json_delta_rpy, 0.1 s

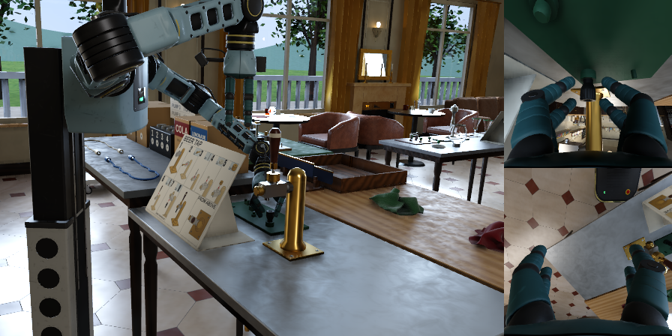R 373 -300 419, 0 0 -100, 0 100 0, 112, tips 19 -66 131, 19 66 131, -19 66 131, -19 -66 131. L 485 208 56, 13 -67 -73, 98 19 0, 36, tips 19 26 131, 19 -26 131, -19 -26 131, -19 26 131. Base. Camera 364 -1348 544, 4 98 -22, 100 -3 4

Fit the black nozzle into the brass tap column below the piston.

{"left": {"position": {"x": 0.5, "y": 0.1, "z": -3.7}}}
